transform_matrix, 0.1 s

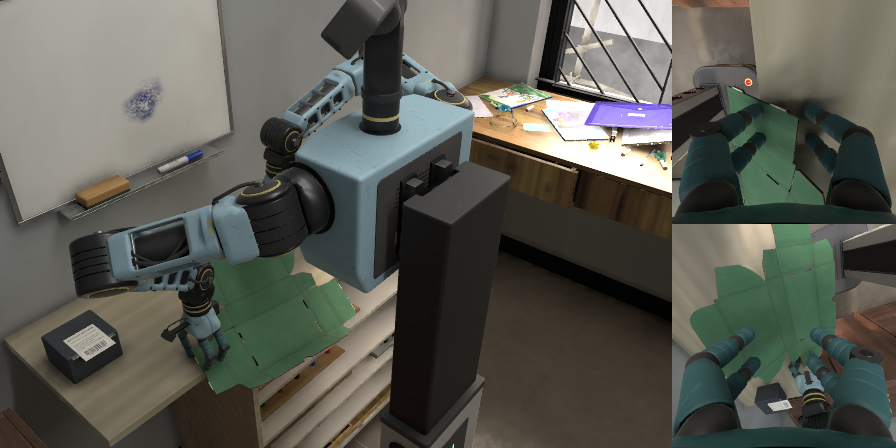R 357 -43 1081, 4 11 -99, -94 33 0, 57, tips 19 -38 131, 19 35 131, -19 35 131, -19 -36 131. L 357 193 864, 1 0 -100, 100 -2 1, 41, tips 18 29 131, 19 -29 131, -19 -29 131, -19 33 131. Base. Camera -519 763 1865, 55 -63 -55, -76 -65 0
right matrix: -0.326 -0.945 0.036 0.357 -0.938 0.328 0.111 -0.043 -0.117 0.003 -0.993 1.081; gripper: 0.057; thumb: 0.019 -0.038 0.131; index: 0.019 0.035 0.131; middle: -0.019 0.035 0.131; ring: -0.019 -0.036 0.131
left matrix: 0.016 1.000 0.005 0.357 1.000 -0.016 -0.003 0.193 -0.003 0.005 -1.000 0.864; gripper: 0.041; thumb: 0.018 0.029 0.131; index: 0.019 -0.029 0.131; middle: -0.019 -0.029 0.131; ring: -0.019 0.033 0.131
base: 0.000 0.000 0.000

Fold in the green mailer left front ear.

right matrix: -0.516 -0.856 0.040 0.329 -0.850 0.517 0.098 -0.044 -0.104 0.017 -0.994 1.079; gripper: 0.065; thumb: 0.018 -0.040 0.131; index: 0.019 0.041 0.131; middle: -0.019 0.040 0.131; ring: -0.019 -0.040 0.131
left matrix: 0.015 1.000 0.008 0.362 1.000 -0.015 0.000 0.195 0.001 0.008 -1.000 0.852; gripper: 0.027; thumb: 0.018 0.032 0.132; index: 0.019 -0.019 0.130; middle: -0.019 -0.025 0.131; ring: -0.019 0.035 0.132
